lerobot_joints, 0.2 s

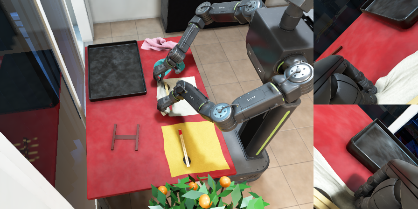R joints 45 53 -79 98 19 -48 71, 521 -247 22, 4 0 -100, 100 -1 4, 0, tips 12 31 105, 21 40 105, 5 41 106, -9 36 47, -18 35 43. L joints 59 10 -98 78 20 -67 90, 533 -37 22, 3 0 -100, -100 0 -3, 0, tips 13 -31 106, 21 -40 105, 6 -42 106, -8 -36 47, -18 -35 43. Torso joints 760. Base. Camera 705 749 1161, -10 -58 -81, -99 16 1
{"right_j1.pos": 44.7, "right_j2.pos": 53.3, "right_j3.pos": -79.4, "right_j4.pos": 98.1, "right_j5.pos": 18.9, "right_j6.pos": -47.7, "right_j7.pos": 70.7, "right_grip.pos": 0, "right_thumb_x.pos": 12.5, "right_thumb_y.pos": 31.1, "right_thumb_z.pos": 105.5, "right_index_x.pos": 20.7, "right_index_y.pos": 39.9, "right_index_z.pos": 104.9, "right_middle_x.pos": 5.1, "right_middle_y.pos": 40.6, "right_middle_z.pos": 105.8, "right_ring_x.pos": -8.7, "right_ring_y.pos": 35.6, "right_ring_z.pos": 47.2, "right_little_x.pos": -18.2, "right_little_y.pos": 34.8, "right_little_z.pos": 42.7, "left_j1.pos": 59.4, "left_j2.pos": 9.8, "left_j3.pos": -98.3, "left_j4.pos": 78.1, "left_j5.pos": 20.3, "left_j6.pos": -66.6, "left_j7.pos": 90.5, "left_grip.pos": 0, "left_thumb_x.pos": 12.8, "left_thumb_y.pos": -30.7, "left_thumb_z.pos": 105.6, "left_index_x.pos": 20.6, "left_index_y.pos": -40.1, "left_index_z.pos": 104.9, "left_middle_x.pos": 5.8, "left_middle_y.pos": -41.9, "left_middle_z.pos": 106.0, "left_ring_x.pos": -8.3, "left_ring_y.pos": -35.6, "left_ring_z.pos": 47.2, "left_little_x.pos": -18.0, "left_little_y.pos": -34.7, "left_little_z.pos": 43.0, "t1.pos": 759.9, "forward.pos": 0.0, "left.pos": 0.0, "turn_left.pos": 0.0}

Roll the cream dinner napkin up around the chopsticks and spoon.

{"right_j1.pos": 41.8, "right_j2.pos": 55.6, "right_j3.pos": -77.6, "right_j4.pos": 102.8, "right_j5.pos": 10.4, "right_j6.pos": -48.4, "right_j7.pos": 76.0, "right_grip.pos": 0, "right_thumb_x.pos": 13.7, "right_thumb_y.pos": 46.8, "right_thumb_z.pos": 99.9, "right_index_x.pos": 17.6, "right_index_y.pos": 33.2, "right_index_z.pos": 102.3, "right_middle_x.pos": 4.4, "right_middle_y.pos": 33.7, "right_middle_z.pos": 102.2, "right_ring_x.pos": -8.9, "right_ring_y.pos": 35.5, "right_ring_z.pos": 47.2, "right_little_x.pos": -17.9, "right_little_y.pos": 34.9, "right_little_z.pos": 42.6, "left_j1.pos": 60.2, "left_j2.pos": 11.0, "left_j3.pos": -100.1, "left_j4.pos": 83.4, "left_j5.pos": 15.2, "left_j6.pos": -70.3, "left_j7.pos": 94.8, "left_grip.pos": 0, "left_thumb_x.pos": 13.9, "left_thumb_y.pos": -46.6, "left_thumb_z.pos": 100.6, "left_index_x.pos": 18.5, "left_index_y.pos": -35.0, "left_index_z.pos": 103.2, "left_middle_x.pos": 4.8, "left_middle_y.pos": -35.1, "left_middle_z.pos": 102.7, "left_ring_x.pos": -8.4, "left_ring_y.pos": -35.9, "left_ring_z.pos": 47.1, "left_little_x.pos": -17.4, "left_little_y.pos": -33.9, "left_little_z.pos": 43.6, "t1.pos": 760.0, "forward.pos": 0.1, "left.pos": 0.0, "turn_left.pos": 0.0}
